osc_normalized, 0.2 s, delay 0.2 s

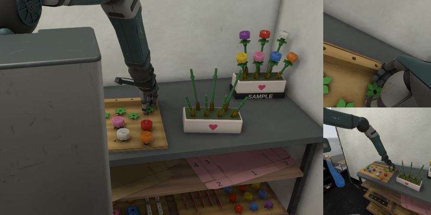R 619 -335 25, 3 5 -100, 80 -60 0, 33, tips 15 23 124, 24 72 125, 7 69 126. Base. Camera -433 -96 669, 83 -23 -51, -26 -97 2

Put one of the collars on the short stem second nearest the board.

[0.000, 0.000, 0.000, 0.000, 0.000, 0.000, 0.42, 0.000, 0.000, 0.000, 0.000, 0.000, 0.000, 0.000, 0.000, 0.000, 0.000, 0.000, 0.000]
